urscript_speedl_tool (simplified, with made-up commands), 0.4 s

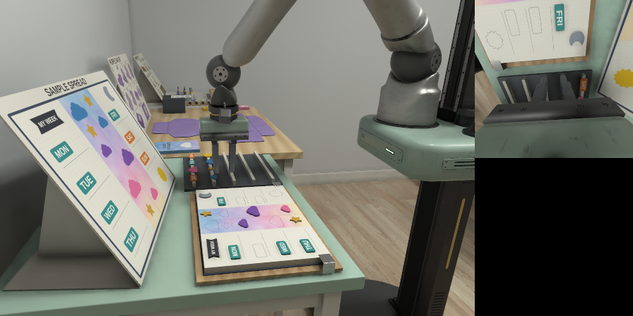R -30 294 777, 0 100 0, -99 0 -16, 26. Base. Camera 356, 0 33 94, 100 -1 0

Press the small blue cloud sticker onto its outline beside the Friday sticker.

speedl(in_tool([-0.077, 0.051, 0.037, 0.00, 0.00, 0.00]), a=5)
rq_move(195)
set_base([0.000, 0.000, 0.000])
